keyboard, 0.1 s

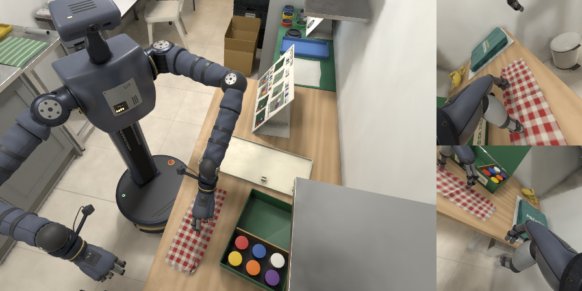R -335 867 166, 0 100 0, 92 0 -40, 35, tips 15 22 124, 24 72 126, 6 72 125, -10 40 66, -21 38 59. L -69 937 351, 0 100 2, 22 -2 97, 90, tips 15 6 125, 24 -99 125, 6 -100 125, -10 -40 66, -22 -39 60. Base. Camera 1002, 0 81 59, 100 0 0

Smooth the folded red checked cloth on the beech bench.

L> a3 f1 s3 e2
